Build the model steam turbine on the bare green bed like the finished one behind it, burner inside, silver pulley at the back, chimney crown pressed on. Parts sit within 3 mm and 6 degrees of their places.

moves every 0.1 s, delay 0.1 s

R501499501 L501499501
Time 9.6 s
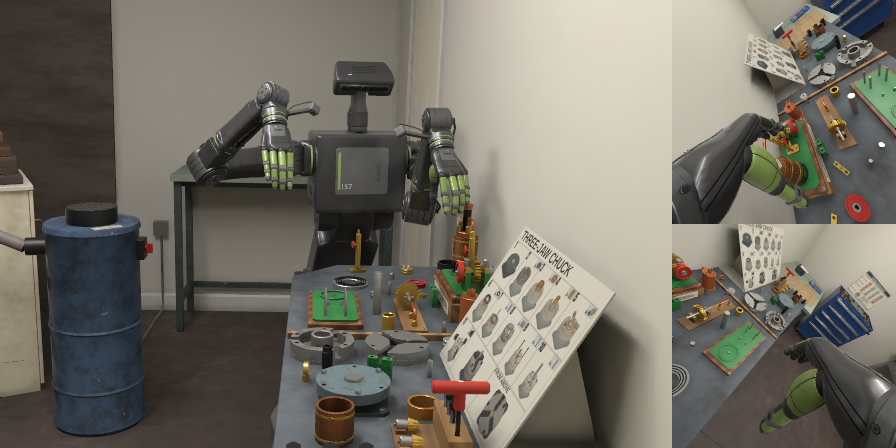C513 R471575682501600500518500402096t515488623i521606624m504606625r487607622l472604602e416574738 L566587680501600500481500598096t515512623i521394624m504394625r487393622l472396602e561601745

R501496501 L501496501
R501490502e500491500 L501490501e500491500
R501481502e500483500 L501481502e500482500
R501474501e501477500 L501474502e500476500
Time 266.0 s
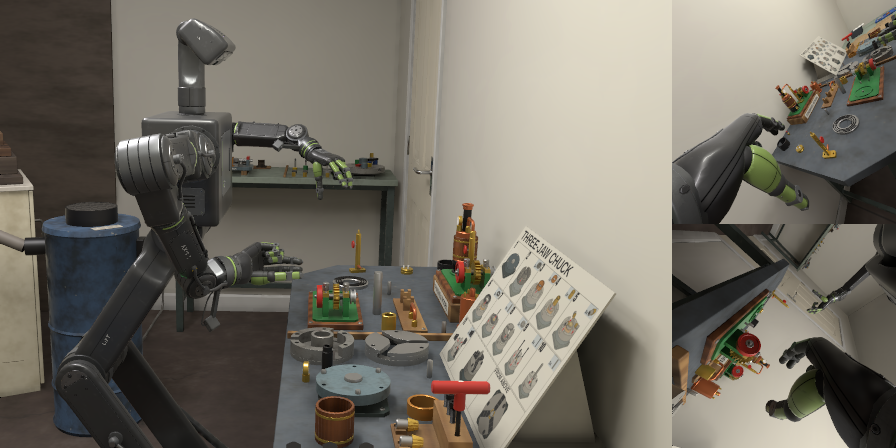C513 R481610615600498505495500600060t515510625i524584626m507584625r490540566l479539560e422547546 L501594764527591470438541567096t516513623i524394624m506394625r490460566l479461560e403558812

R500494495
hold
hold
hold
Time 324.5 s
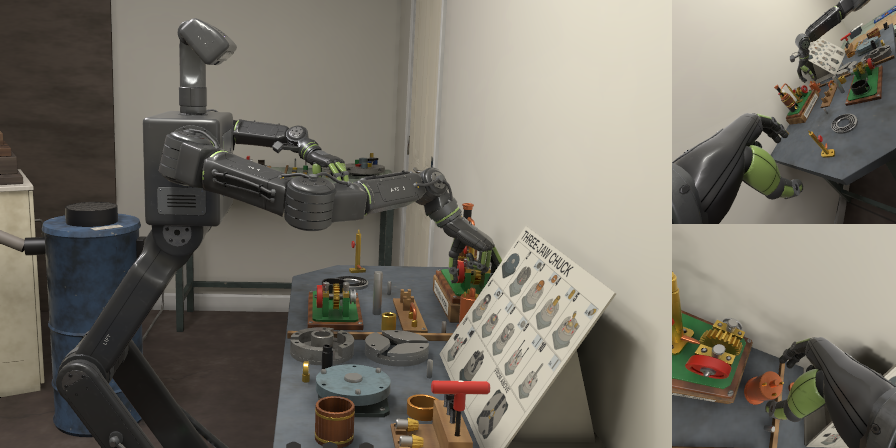C513 R575615622501600500597500476061t515509625i524585626m507585625r490540566l479539560e488570582 L500595764527591470438540567067t515494624i524412625m506412625r490460566l479461560e402555811

hold
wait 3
R498499498 L499499498
L499499497
hold
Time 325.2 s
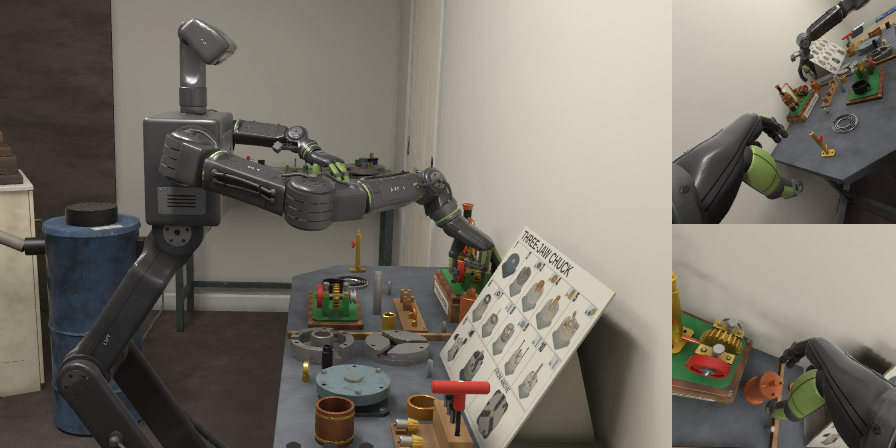C513 R575615621501600500597499476061t515509625i524585626m507585625r490540566l479539560e487570582 L500595764527591470438541567067t515494624i524412625m506412625r490460566l479461560e402555811

hold
hold
R499507499
R500516499500500499500
R500520498
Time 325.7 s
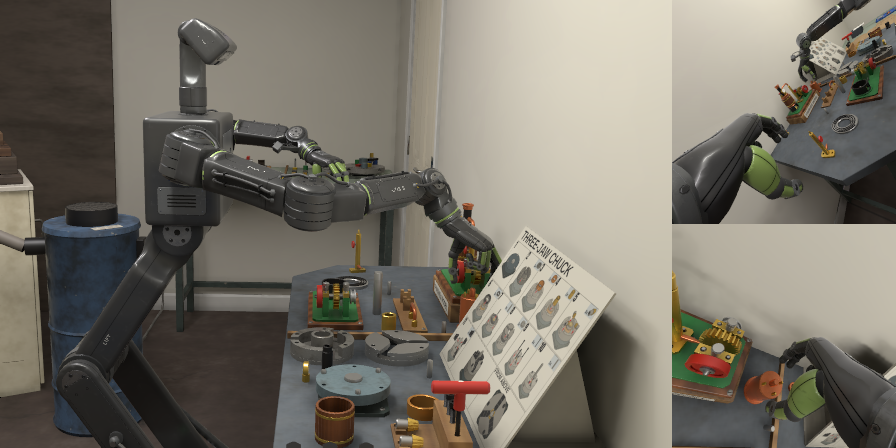C513 R575616621501600500597499476061t515509625i524585626m507585625r490540566l479539560e487570581 L500595763527591470438541567067t515494624i524412625m506412625r490460566l479461560e402555811

R499518498
R499513499
R499509499
R499504499
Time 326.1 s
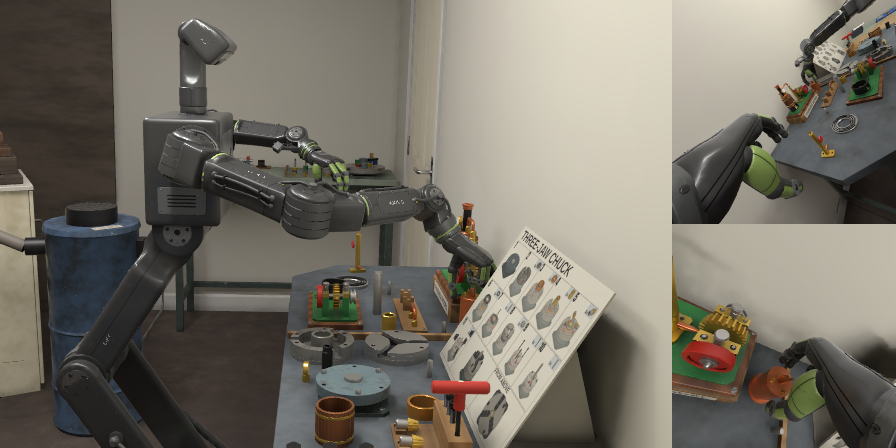C513 R575624621501600500597499476061t515509625i524585626m507585625r490540566l479539560e487574582 L500595763527591470438541567067t515494624i524412625m506412625r490460566l479461560e402555811

hold
hold
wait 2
Rt500504500i500496500m500495500
hold
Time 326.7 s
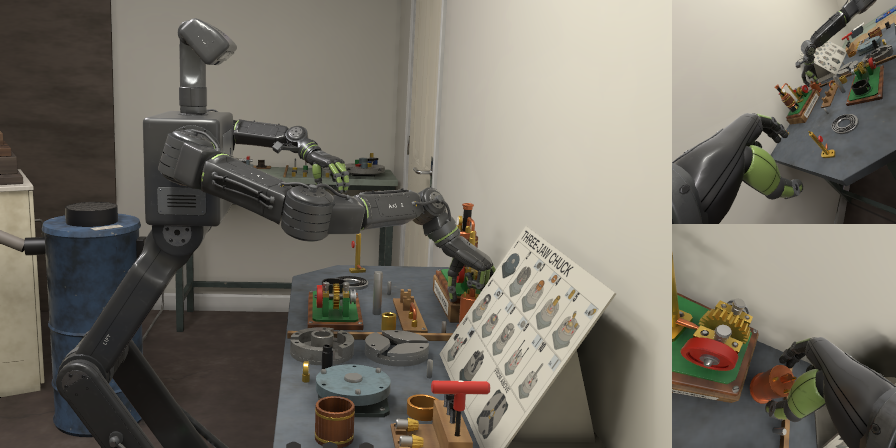C513 R575626621501600500597499476061t515509625i524585626m507585625r490540566l479539560e487574582 L500595763527591470438541567067t515494624i524412625m506412625r490460566l479461560e402555811

Ri500496500m500495500
Rt499504500i500495500m500495500
Ri500495500m500495500
Rt500504500i500495500m500495500
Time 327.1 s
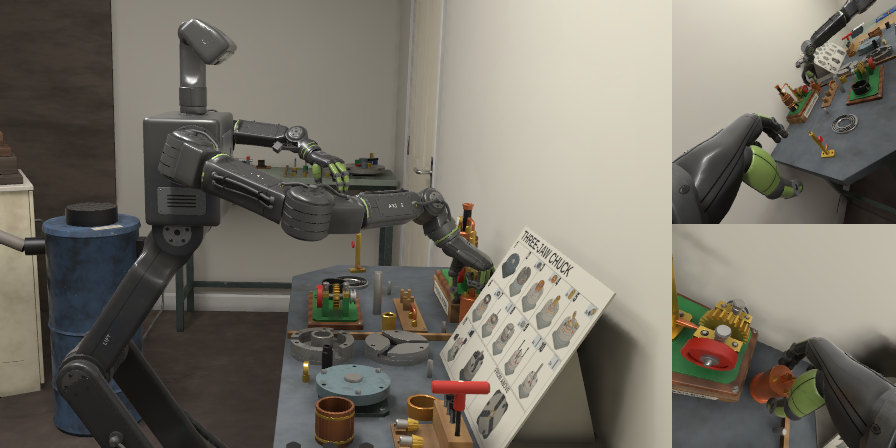C513 R575626621501600500597499476050t515514625i524579626m507578625r490540566l479539560e487574582 L500595763527591470438541567067t515494624i524412625m506412625r490460566l479461560e402555811

Rt500504500i500494500m499500500
Rt500504500i500494500m500501500
Rt500503499i500498499m500498499
Rt501508499i499496499m500495499r500500498l500500498
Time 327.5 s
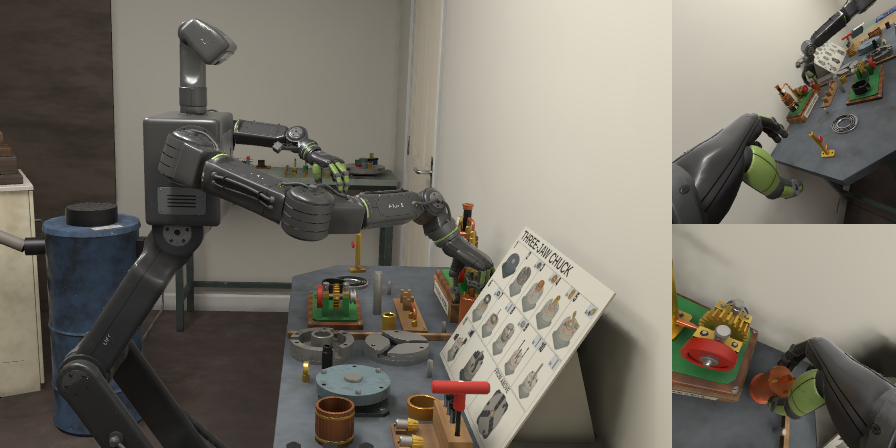C513 R575626621501600500597499476046t515516625i524575626m506577625r490540566l479539560e487574582 L500595763527591470438541567067t515494624i524412625m506412625r490460566l479461560e402555811

Rt501514497i499493498m500492498r500500497l501500497
Rt501514498
Rt501515498i499491499m500493499r500500497l501501497
Rr500500497
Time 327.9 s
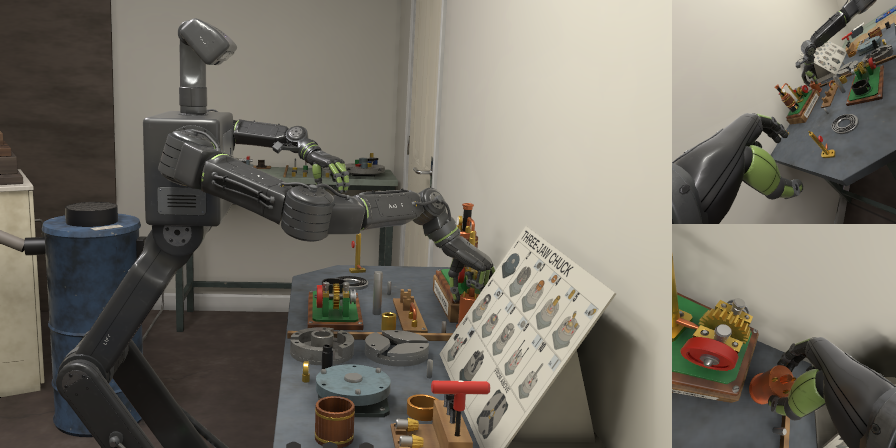C513 R575626621501600500597499476043t515517624i524575625m506575625r490540563l479539557e487574582 L500595763527591470438541567067t515494624i524412625m506412625r490460566l479461560e402555811

Rl500500498
Rr500500497l500500498
hold
R499493499r500501497l500501498
R499481499
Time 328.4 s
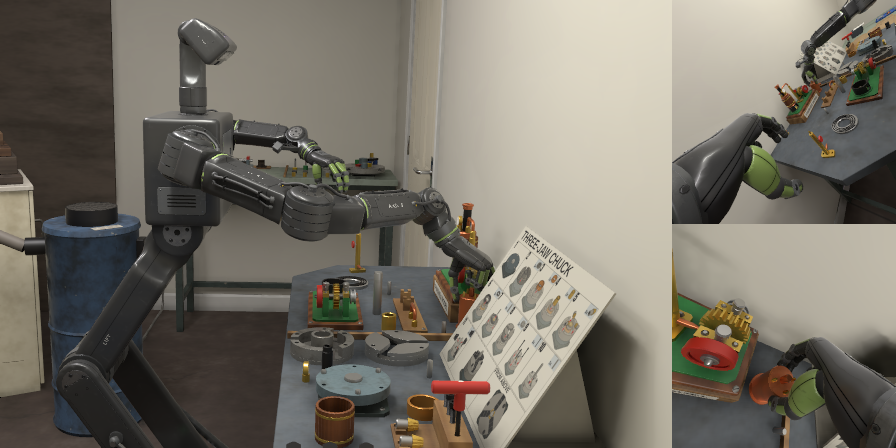C513 R575626621501600500597499476043t515517625i524574626m506574625r490540560l479540554e487574582 L500595763527591470438541567067t515494624i524412625m506412625r490460566l479461560e402555811

R499466499r500501498l500501498e502484497
R498453500e502477496
R492448503501501500500m500493498r499501498l500501498e502477496
R483450509e500480495
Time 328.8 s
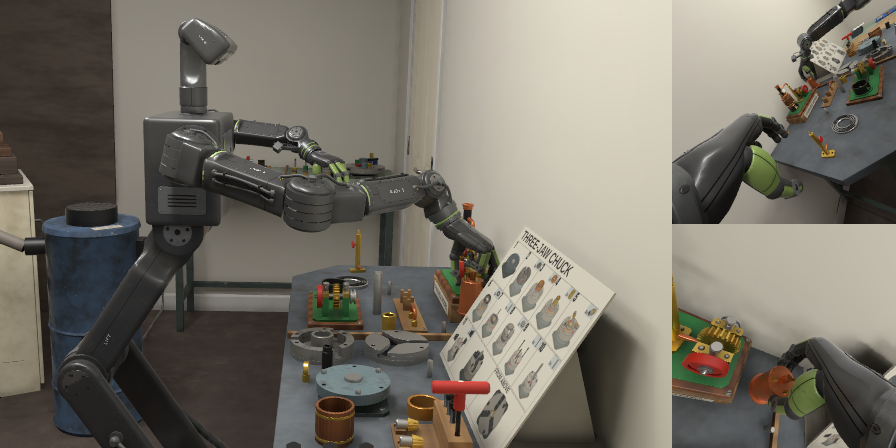C513 R575613621502600500597499476043t515517625i524574626m506574625r491541557l478541552e487569581 L501595763527591470438541567067t515494624i524412625m506412625r490460566l479461560e402555811

R472460515500502500500
R462473520500504500500
R456486524501505501500
R453496526501505501500
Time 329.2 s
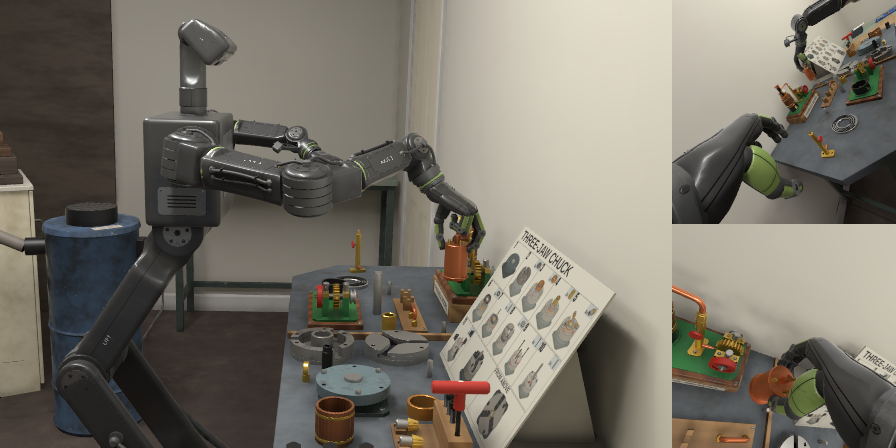C513 R564597627502600501596498473043t515517625i524574626m506574625r490542556l478542551e486562578 L500595763527591470438541567067t515494624i524412625m506412625r490460566l479461560e402555811

R452500527500505501500
R452501528500505501500e503501504
R452500528501504501500e505501507
R452500528501504501500e508495510
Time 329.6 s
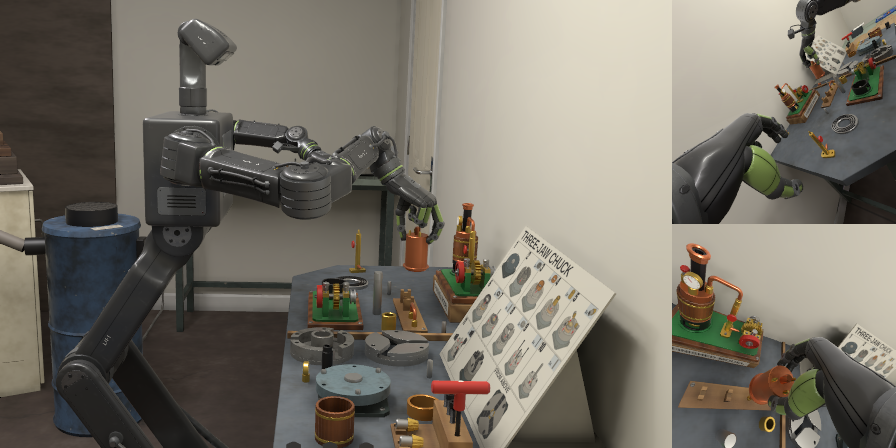C513 R544596638502600501594499466043t515517625i524574626m506574625r490542556l478542551e486563577 L500595763527591470438541567067t515494624i524412625m506412625r490460566l479461560e402555811

R452501527501505501500e510484511 L499499499
R452500527501505501500e513473517
R452500527501505501500e514471522
R453500527500505501500e516469528
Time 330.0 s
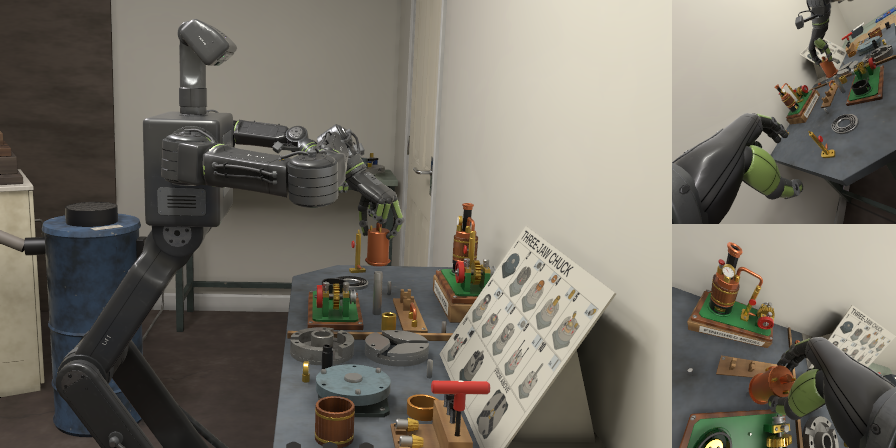C513 R524596649502600503591500460043t515517625i524574626m506574625r490542556l478542551e489557582 L500595763527591470438541567067t515494624i524412625m506412625r490460566l479461560e402555811

R456505525500505501500e515469533
R461513521501504501500e512475533
R472519515501503501500e509485528
R486524507e506492519
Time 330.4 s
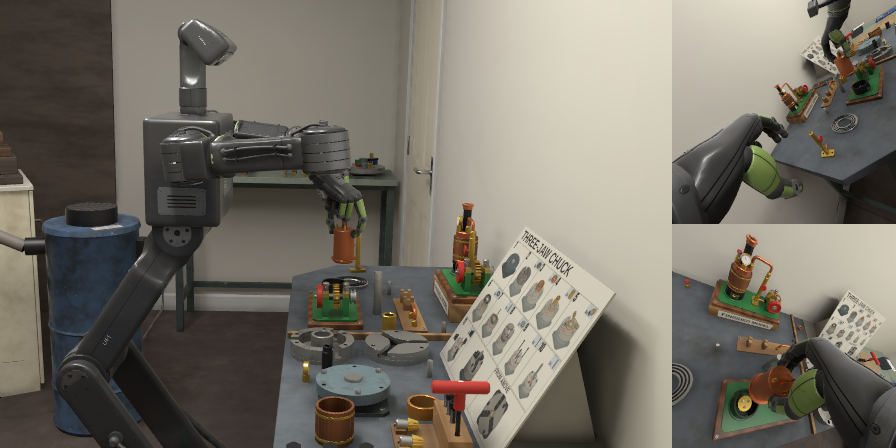C513 R505599660501600503589500454043t515517625i524574626m506574625r490542556l478542551e495545595 L501595764527591470438540567067t515494624i524412625m506412625r490460566l479461560e402555812

R495523501e503497511
R499516499e502499504
R500509499e501499503
R499502499e500498503
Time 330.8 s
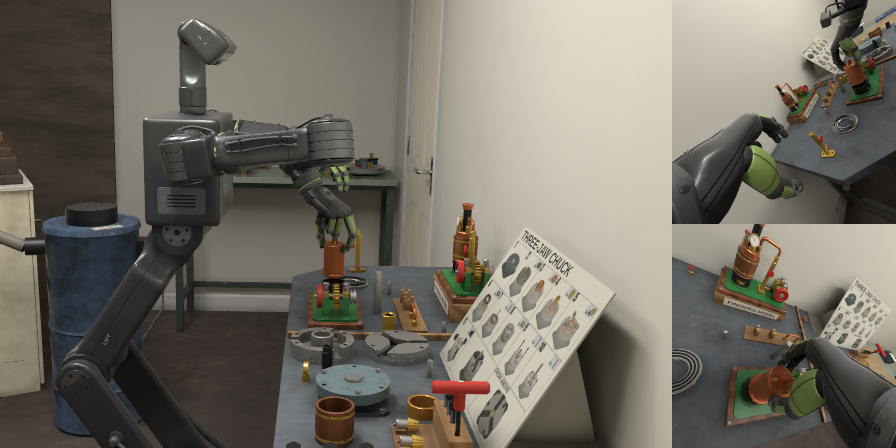C513 R502609662501600504588501453043t515517625i524574626m506574625r490542556l478542551e497543600 L501595763527591470438541567067t515494624i524412625m506412625r490460566l479461560e402555812

hold
hold
hold
hold
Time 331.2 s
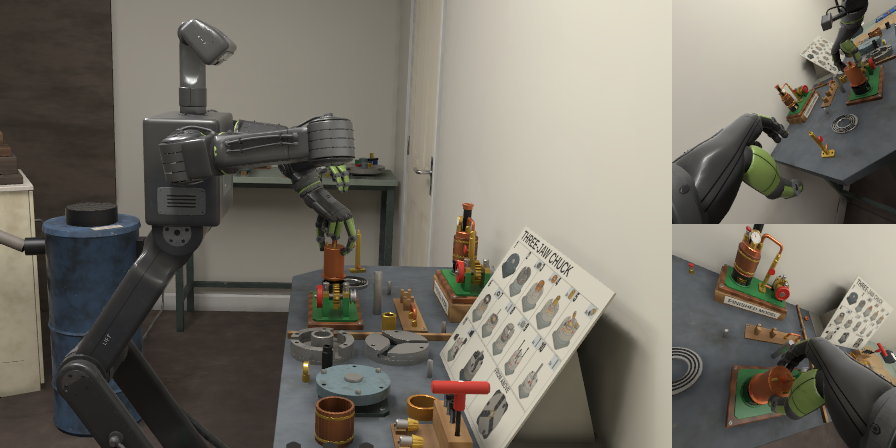C513 R502610662501600504588501453043t515517625i524574626m506574625r490542556l478542551e497543600 L500595763527591470438541567067t515494624i524412625m506412625r490460566l479461560e402555811

R500500498499500500500e500496504
R500502498499501500500e501495504
Re500496505
hold
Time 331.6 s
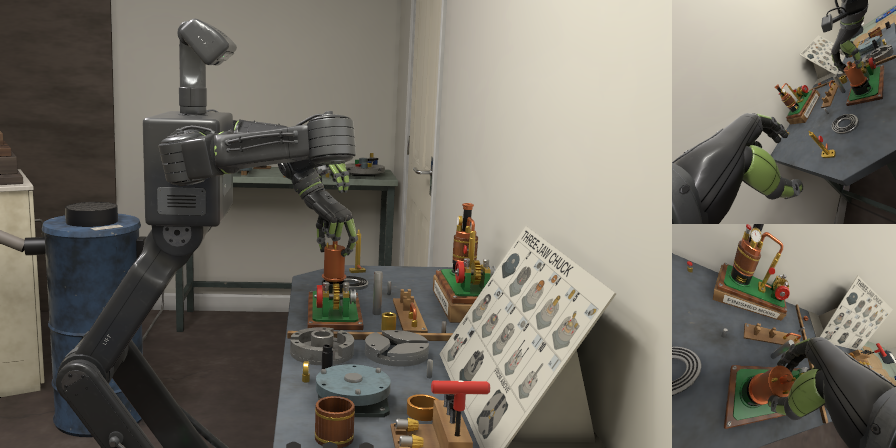C513 R502611662501600503588501452043t515517625i524574626m506574625r490542556l478542551e497542601 L501595763527591470438541567067t515494624i524412625m506412625r490460566l479461560e402555812

hold
hold
hold
R499501498
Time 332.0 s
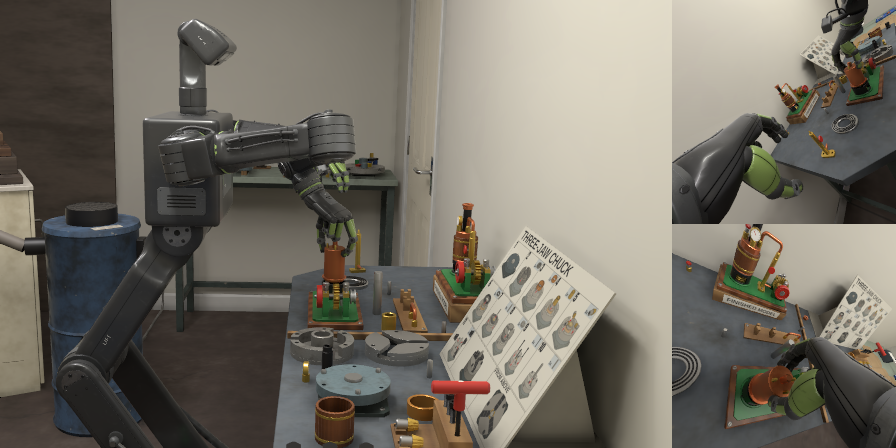C513 R502611662501600503588501452043t515517625i524574626m506574625r490542556l478542551e497541602 L500595763527591470438541567067t515494624i524412625m506412625r490460566l479461560e402555812

R499504498
R499505499
R499503500
R499501499
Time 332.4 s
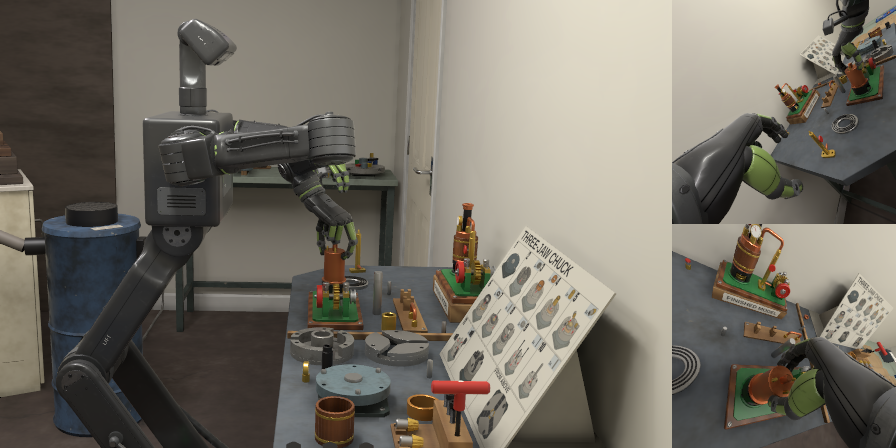C513 R502612662501600503588501452043t515517625i524574626m506574625r490542556l478542551e497542602 L501595763527591470438541567067t515494624i524412625m506412625r490460566l479461560e402555812

hold
hold
hold
hold
R499499500t500508499i499496499m500497499
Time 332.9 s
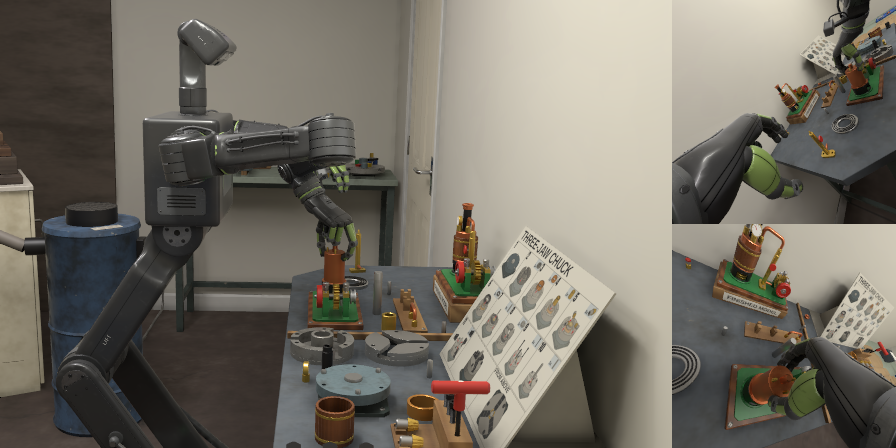C513 R502613662501600503588501452043t515517625i524574626m506574625r490542556l478542551e497543602 L501595763527591470438541567067t515494624i524412625m506412625r490460566l479461560e402555812

Rt499500500i500499500m500499500
Rt500498500i500502500m500502500
R499497499t500496500i500504500m500504500
R499490499t500494500i500509500m500509500r500499502l500499501
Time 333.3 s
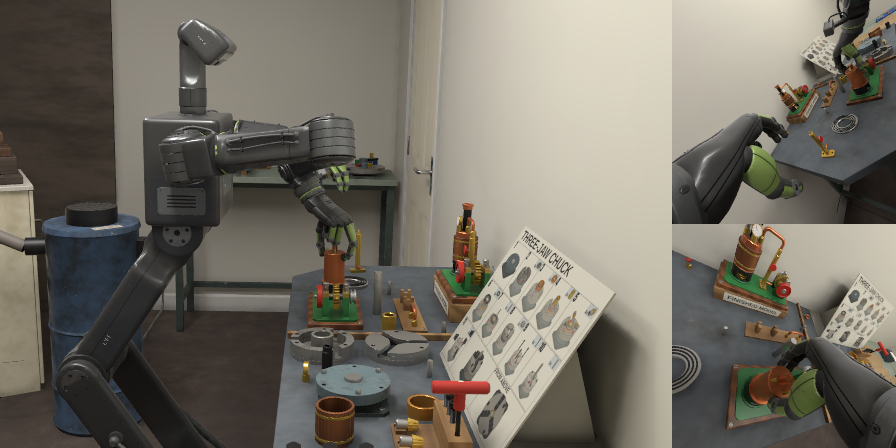C513 R502613662501600503588501452046t515514625i524576626m506575625r490542556l478542551e497543602 L501595763527591470438541567067t515494624i524412625m506412625r490460566l479461560e402555812

R499482498r500499506l501497503e496481500
R499479498t500498500i500504500m500504500r500499505l500499504e494472501
R499480499l500499503e494477500
R499485499r500500502l500501504e496488499
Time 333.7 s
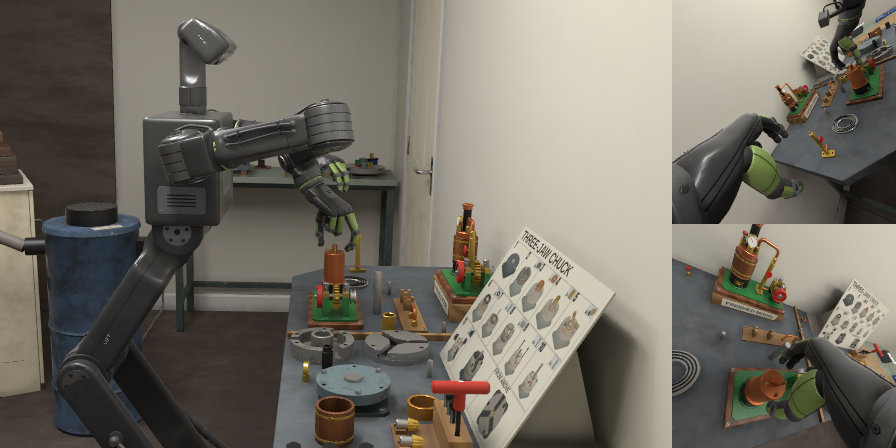C513 R502606662501600503588500452059t515510625i524583626m507583625r490541561l478540554e496536602 L501595763527591470438541567067t515494624i524412625m506412625r490460566l479461560e402555812

R499490499r500500502l501499504e498494499
R499495499r500500502l501499504
Rr500500502
Rr500500502
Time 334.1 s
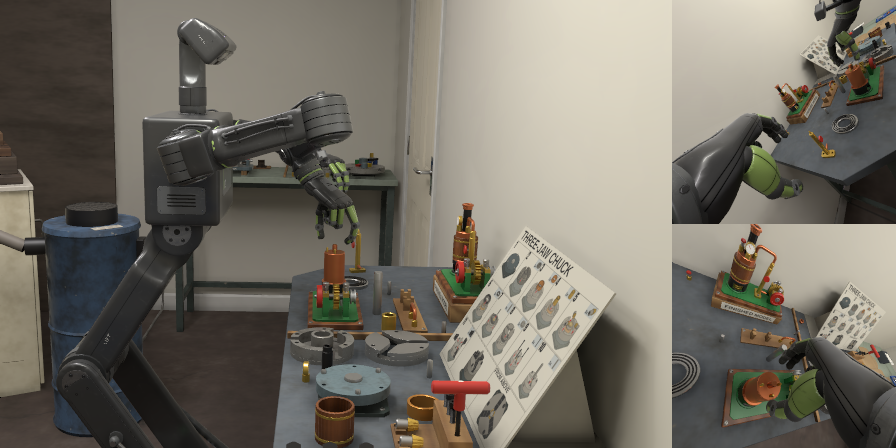C513 R502603662501600503588501452058t515510625i524583626m506583625r490541564l479539559e494532601 L501595763527591470438541567067t515494624i524412625m506412625r490460566l479461560e402555812

Rr500500502
Rr500500502
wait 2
R499488497t500494500i499507500m500507500
R500478493
R504482477500498500500
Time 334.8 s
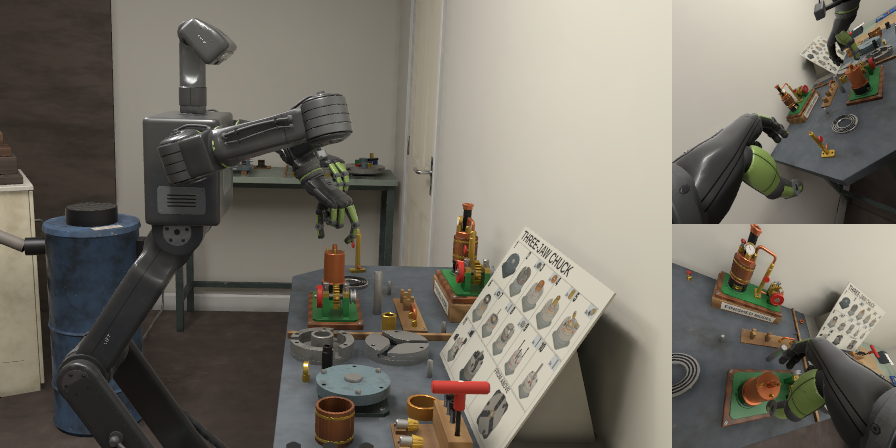C513 R502601662501600503588501452060t515509625i524584626m507584625r490540566l479539559e494531600 L501595763527591470438541567067t515494624i524412625m506412625r490460566l479461560e402555812

R508492460500496500500
R511500449500495500500
R511505446500495500500e462512443
R510507447500495500500e457514447
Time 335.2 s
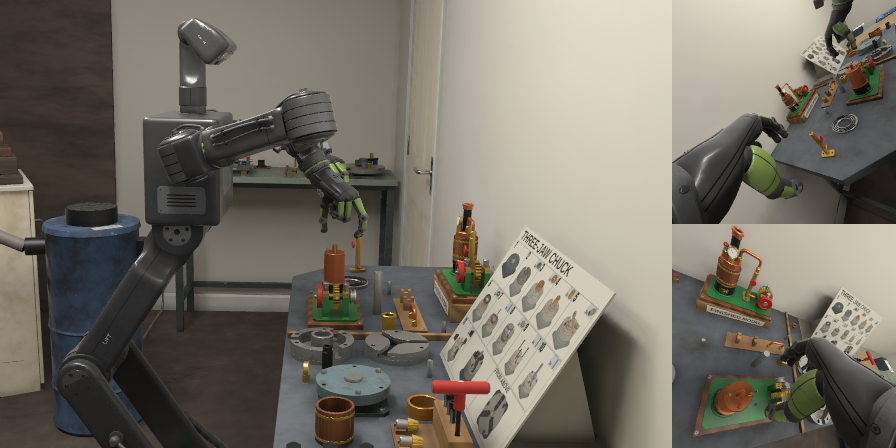C513 R506597647501600502590500456070t515504625i523590626m507590625r490540566l479539559e485532582 L500595763527591470438541567067t515494624i524412625m506412625r490460566l479461560e402555812

R509507448500495500500e452518450
R505507449500495500500e448521455
R499508448500496500500e443524460
R493508447500496500500e438527466
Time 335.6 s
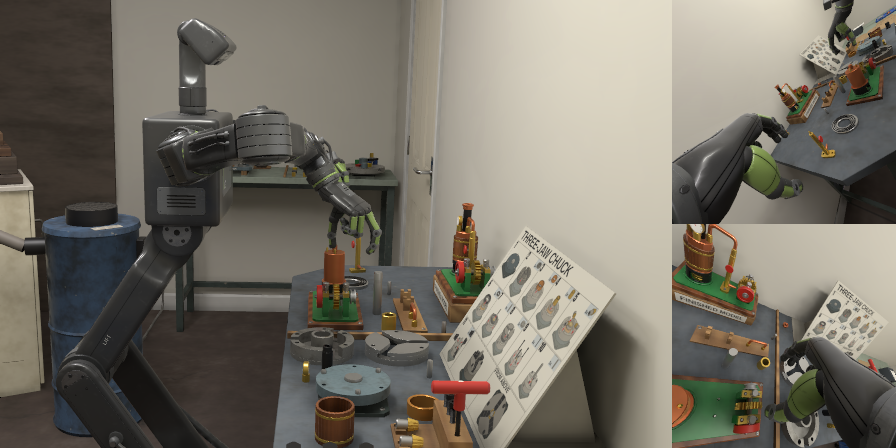C513 R511600625500600502593501463071t515504625i523590626m507590625r490540566l479539559e465539560 L501595763527591470438541567067t515494624i524412625m506412625r490460566l479461560e402555811

R489508447500495499500e433529473
R486507449500495499500
R484508449500495500500
R485508449499495500500
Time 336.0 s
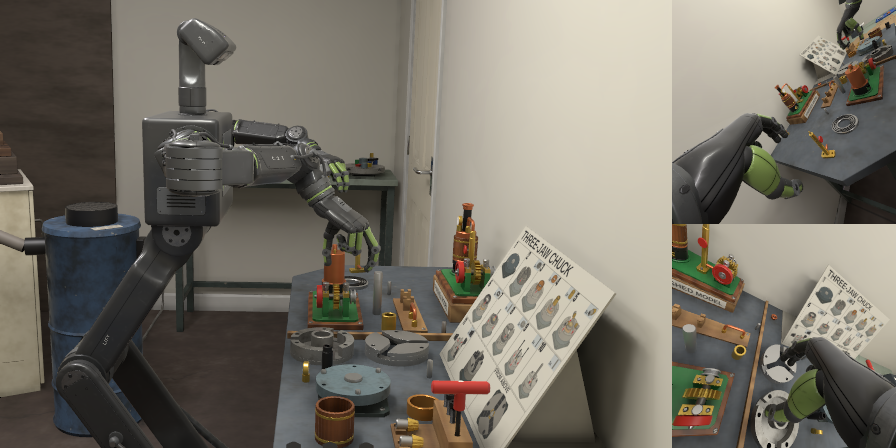C513 R507603602501600502595500469071t515504625i523590626m507590625r490540566l479539559e437551547 L500595763527591470438541567067t515494624i524412625m506412625r490460566l479461560e402555812

R486508449499495500500
R489508449500495500500
R492508448500495500500e461520509
R495507447499495499500
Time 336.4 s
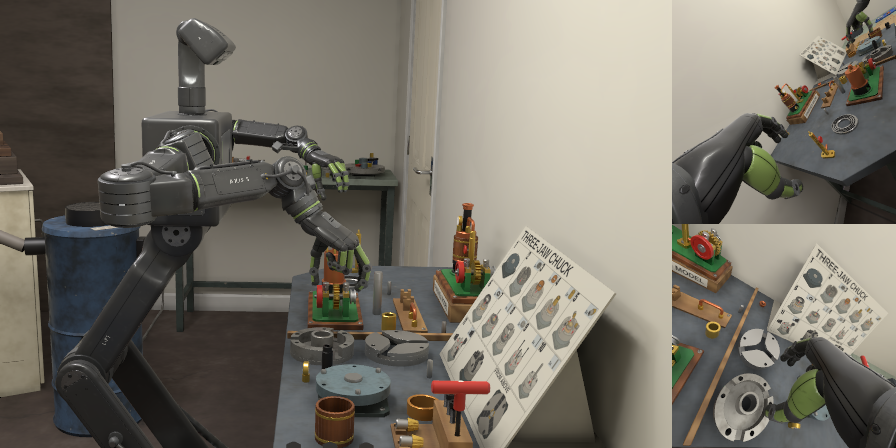C513 R502607580500600502597500476071t515504625i523590626m507590625r490540566l479539559e411563546 L500595763527591470438541567067t515494624i524412625m506412625r490460566l479461560e402555812

R497507447499495499500
R498508447499495500500
R499508447500495500500e495503502
R499507447499495500500e499505501
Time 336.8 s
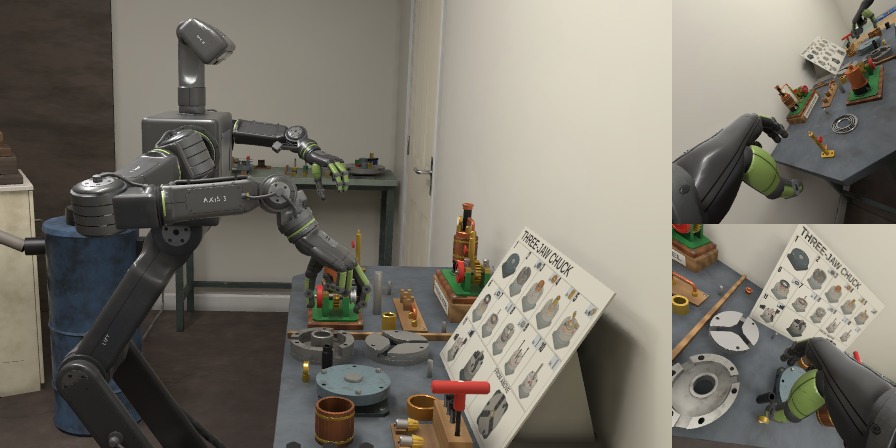C513 R501610557501600501599500483071t515504625i523590626m507590625r490540566l479539559e401567549 L500595763527591470438541567067t515494624i524412625m506412625r490460566l479461560e402555812

R499507447499495500500e504502499
R499506447499495500500e507500498
R498507447499495500500
R499506447499495499500
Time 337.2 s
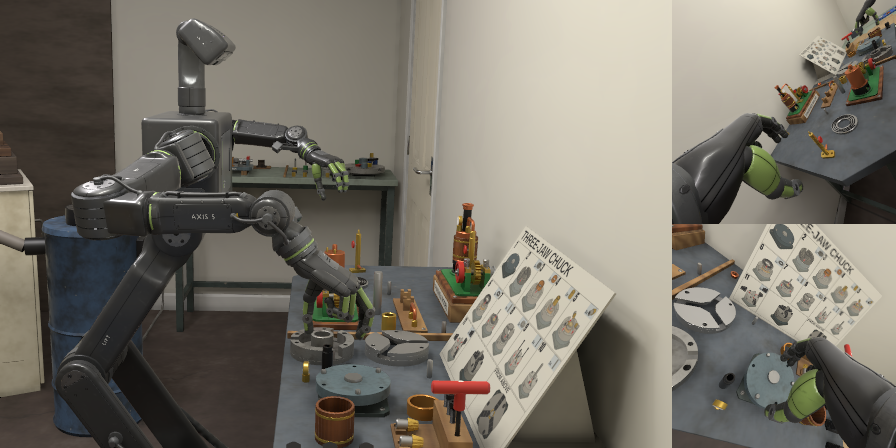C513 R501614533500600501600500491071t515504625i523590626m507590625r490540566l479539559e403568549 L500595763527591470438541567067t515494624i524412625m506412625r490460566l479461560e402555812

R499506447499495499500
R498506451499496500500
R498506455499496500500
R499509464499497500500
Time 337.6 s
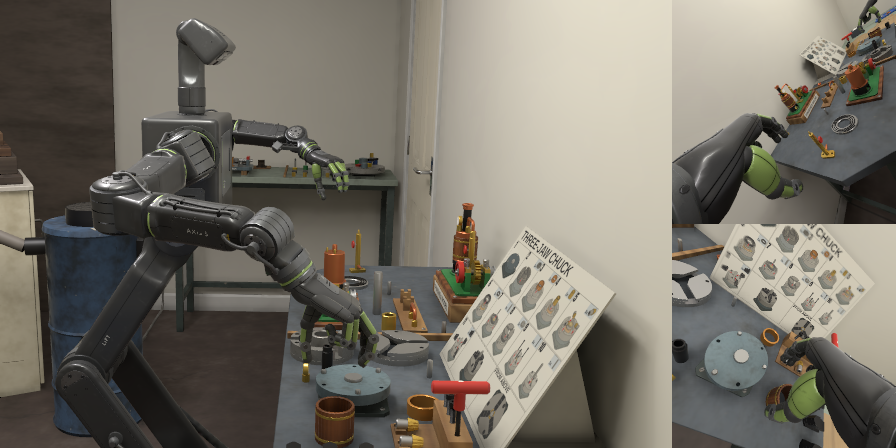C513 R500617511501600501600499498071t515504625i523590626m507590625r490540566l479539559e411565547 L500595763527591470438541567067t515494624i524412625m506412625r490460566l479461560e402555812

R499510474499498500500
R499510487498499500500
R499509496
R499506500
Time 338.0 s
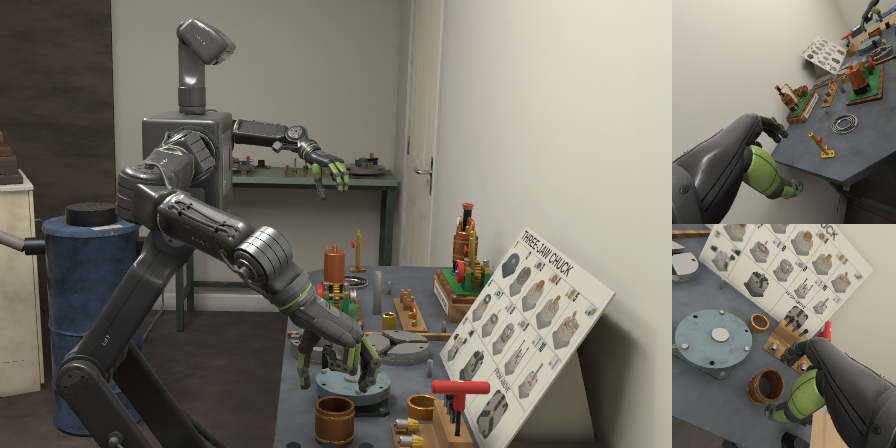C513 R500621500501600500600499501071t515504625i523590626m507590625r490540566l479539559e421561545 L500595763527591470438540567067t515494624i524412625m506412625r490460566l479461560e402555812

hold
hold
hold
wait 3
R501499503
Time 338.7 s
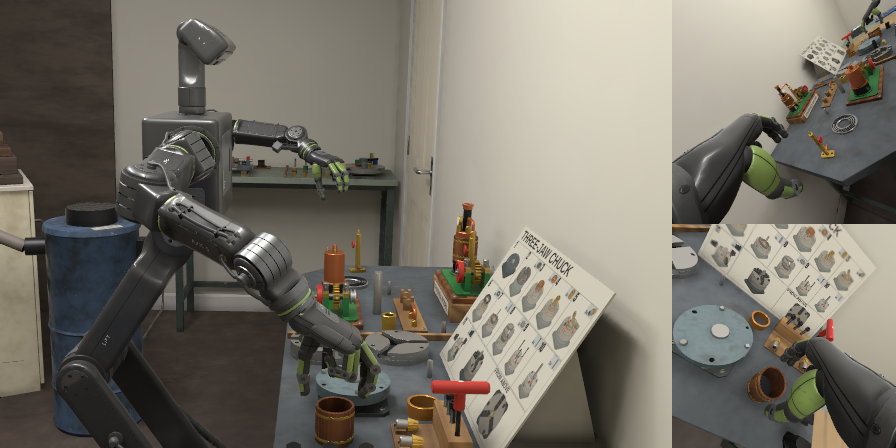C513 R500623499501600500600499501071t515504625i523590626m507590625r490540566l479539559e421561545 L500595763527591470438540567067t515494624i524412625m506412625r490460566l479461560e402555812

hold
R501499502
hold
hold
hold
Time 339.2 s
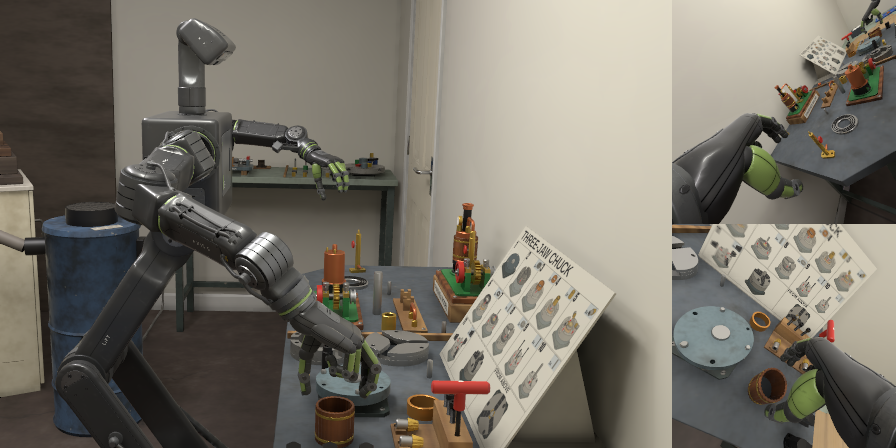C513 R501623500501600500600499501071t515504625i523590626m507590625r490540566l479539559e421561545 L500595763527591470438540567067t515494624i524412625m506412625r490460566l479461560e402555812

R500505500
R500511500e507493498
R500513500e509494498
R500511500
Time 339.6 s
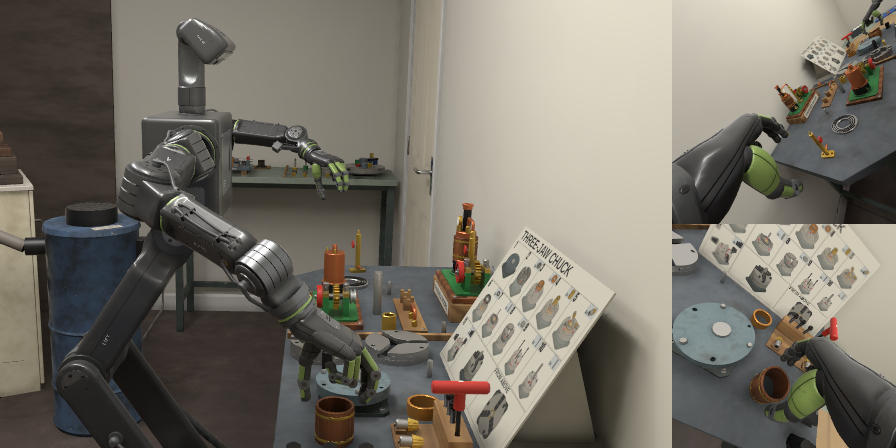C513 R501626500501600500600499501071t515504625i523590626m507590625r490540566l479539559e422560545 L500595763527591470438541567067t515494624i524412625m506412625r490460566l479461560e402555812

R500508500500500500500
R500505501
hold
hold
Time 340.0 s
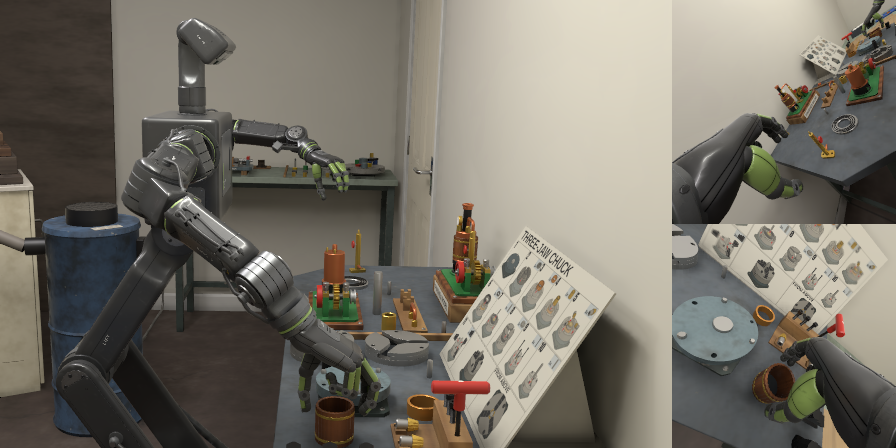C513 R501630500500600500600500501071t515504625i523590626m507590625r490540566l479539559e425559545 L500595763527591470438540567067t515494624i524412625m506412625r490460566l479461560e402555812

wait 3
Rt500504500i500496500m500495500
hold
Rm500495500
Rt500503500i500496500m500495500
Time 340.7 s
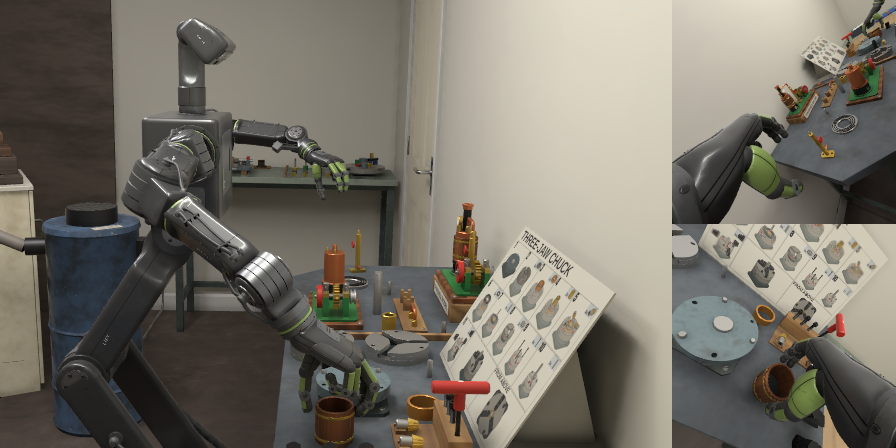C513 R501630500501600500600499501064t515507625i523586626m506585625r490540566l479539559e425559545 L500595763527591470438540567067t515494624i524412625m506412625r490460566l479461560e402555812

Rt500503500m500495500
Rt500503500i500496500m500495500
Rt500504500i500496500m500495500
Ri500496500m500495500
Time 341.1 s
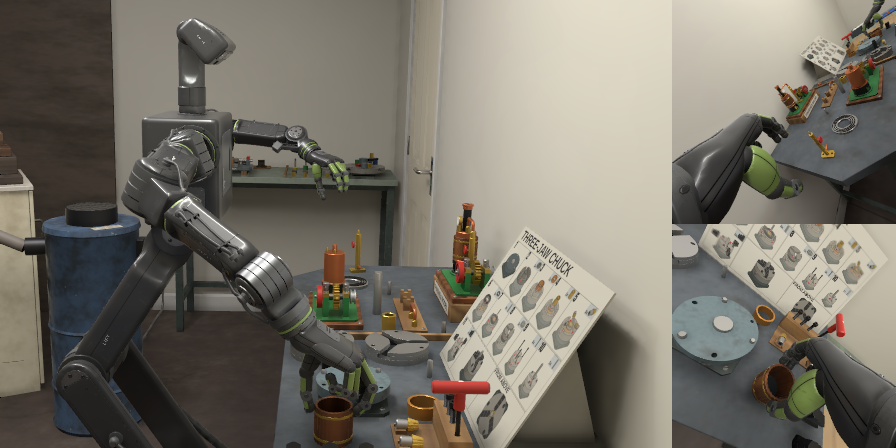C513 R501630500501600500600499501056t515510625i523583626m506580625r490540566l479539559e425559545 L500595763527591470438540567067t515494624i524412625m506412625r490460566l479461560e402555812

Rt500499500i500496500m500499500
Ri500495500
Ri500495500m500501500
Ri500499500m500499500
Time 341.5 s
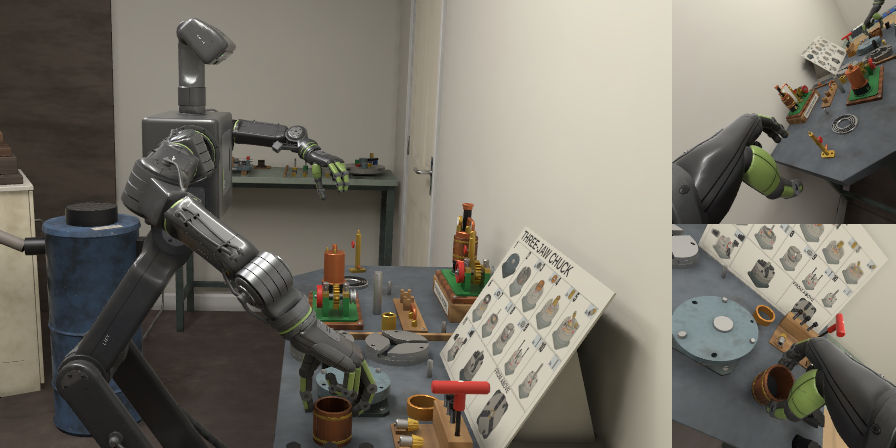C513 R501630500501600500600499501055t515509625i523578626m506579626r490540566l479539559e425559545 L500595763527591470438540567067t515494624i524412625m506412625r490460566l479461560e402555812

Rt501506499i500499499m500497499r500500499
Rt501511499i500497499m500495499r500500497l500501498
Rt501513499i500495499m500494499l501500497
Ri500494500r500500497l501501497
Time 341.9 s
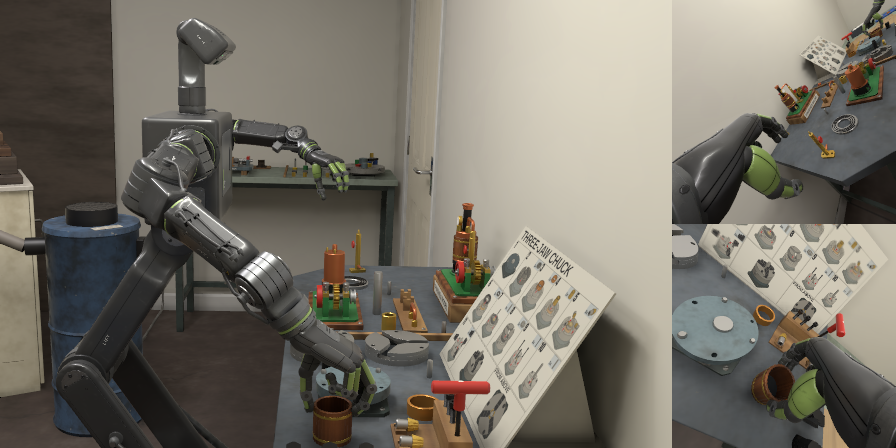C513 R501630500501600500600499501052t515511624i524578625m506578625r490541564l478539558e425559545 L500595763527591470438540567067t515494624i524412625m506412625r490460566l479461560e402555812

Rt500512499i499492499m500493498r500500497l501501498
Rl501500498
Rr500500497l500500498
hold
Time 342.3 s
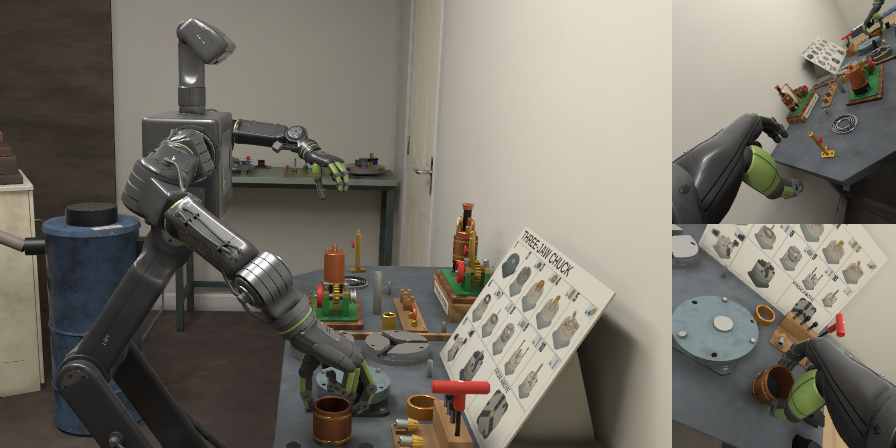C513 R501630500501600500600499501051t515511624i523577625m507577625r490540561l479540555e425559545 L500595763527591470438540567067t515494624i524412625m506412625r490460566l479461560e402555812

Ri500494499m500494499r500501497l500500498
R500492501
R500480501r500501497l500501498
R501467506500499500500
R501456514500497500500
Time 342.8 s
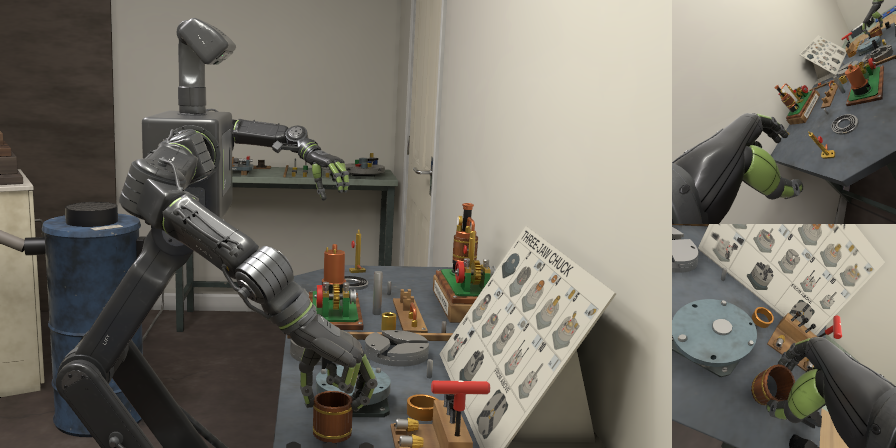C513 R501627500501600500600499502051t515511624i524576625m507577625r490541558l479540553e423559545 L500595763527591470438540567067t515494624i524412625m506412625r490460566l479461560e402555812

R500455525500494500500t501513499r500501499l500501499
R500463538500491501500e480500501
R502473549500489501500e480497502
R502484555501488500500e481500503
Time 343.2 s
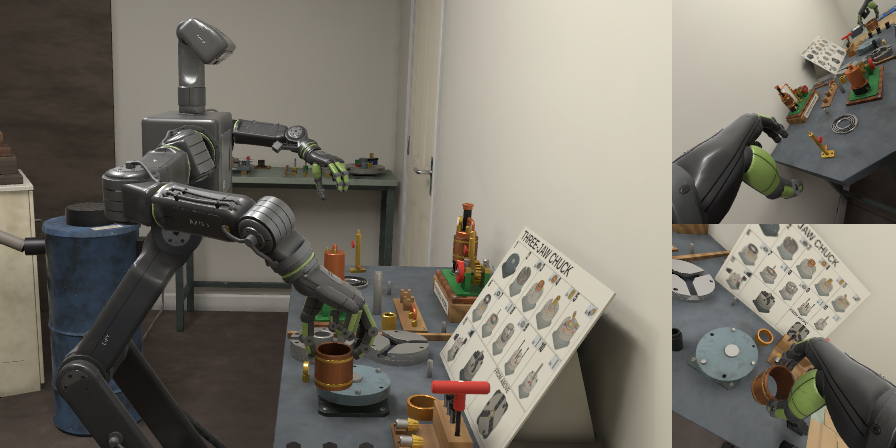C513 R501609510501600500600499510051t515511624i524576625m507577625r490542556l478541551e414561546 L500595763527591470438540567067t515494624i524412625m506412625r490460566l479461560e402555812

R502489556501487500500e485504503
R502491556501487500500e490503502
R503491557501487500500e492503502
R502492558501487500500
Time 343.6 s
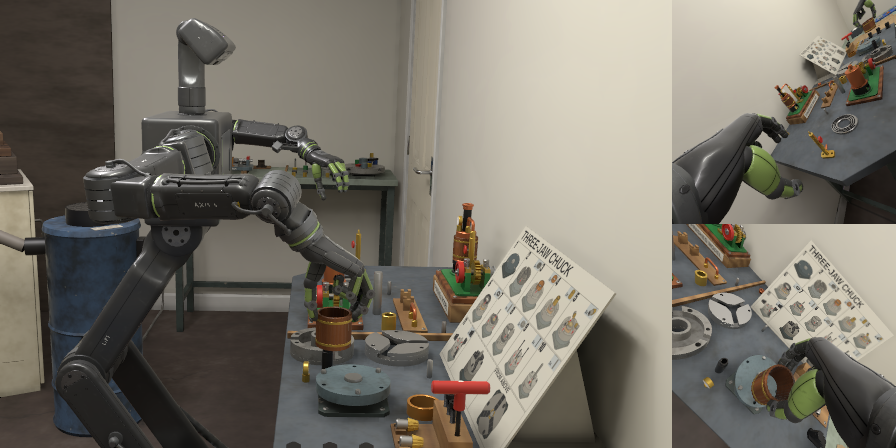C513 R501604533500600500596500528051t515511624i524576625m507577625r490542556l478542551e407561547 L500595763527591470438540567067t515494624i524412625m506412625r490460566l479461560e402555812

R503491557501486500500
R502491557501486500500
R502491556500487500500
R502491556500487500500
